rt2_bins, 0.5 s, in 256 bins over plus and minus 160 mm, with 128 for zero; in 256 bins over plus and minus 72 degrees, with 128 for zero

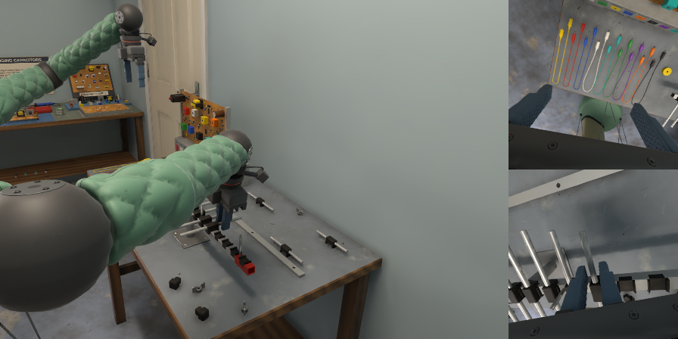R 748 -40 111, -8 19 -98, 39 -90 -21, 17. L 491 535 368, 0 0 -100, 47 -88 0, 110. Camera 674 -834 577, 17 91 -38, 98 -17 3

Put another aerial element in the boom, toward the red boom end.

0 151 155 160 125 126 101 214 128 128 128 128 128 128 0
